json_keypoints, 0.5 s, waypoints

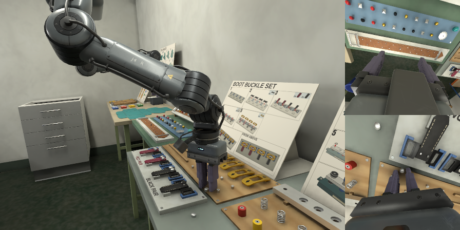R 279 -448 823, 0 0 -100, -49 87 0, 21. L 351 303 1003, 0 0 -100, 0 -100 0, 94. Base. Camera 28 -943 1130, 31 93 -20, 94 -33 -7
{"right": {"points": [279.2, -447.4, 943.1, 289.3, -465.6, 823.2, 268.9, -429.9, 823.1]}, "left": {"points": [350.5, 303.2, 1122.7, 350.6, 246.3, 1002.6, 350.6, 360.3, 1002.7]}, "base": [0.0, 0.0, 0.000]}

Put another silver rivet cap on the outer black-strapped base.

{"right": {"points": [279.2, -447.2, 940.1, 284.1, -456.5, 820.2, 274.1, -439.0, 820.1]}, "left": {"points": [350.5, 303.1, 1122.5, 350.5, 246.1, 1002.5, 350.5, 360.1, 1002.5]}, "base": [-0.1, 0.1, 0.000]}
